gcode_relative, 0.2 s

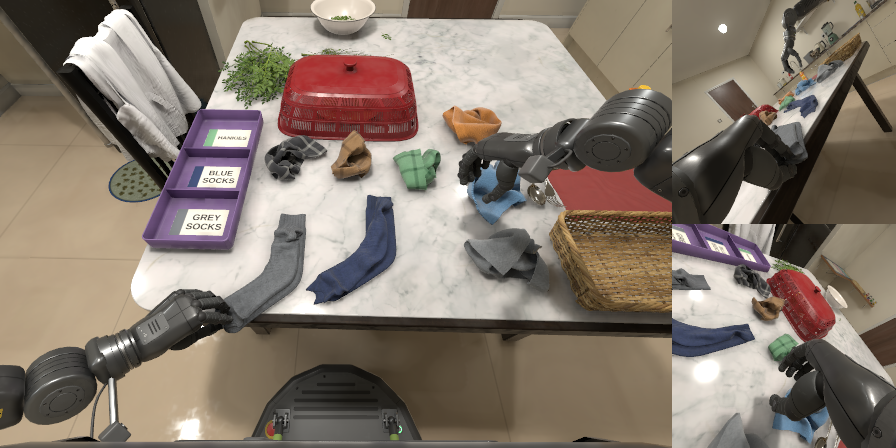R 462 -261 142, 0 0 -100, 86 50 0, 36, tips 15 21 124, 21 73 125, 4 72 125, -12 73 121, -28 75 110. L 258 204 16, 36 -43 -83, -53 64 -56, 2, tips 16 -31 125, 21 -49 125, 4 -49 126, -13 -47 122, -27 -49 109. Base. Head 0 52. Camera 105 0 561, 55 0 -84, 0 -100 0

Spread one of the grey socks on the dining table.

T1 G91 G1 X-0.3 Y-0.1 Z0.2 A0.0 B0.0 C0.0 S36.0
T2 G91 G1 X0.0 Y0.0 Z0.0 A0.0 B0.0 C0.0 S0.0
T2 M100 (thumb) 2.0 -22.1 -10.9
T2 M100 (index) -2.0 13.0 -6.3
T2 M100 (middle) 0.9 6.6 -2.8
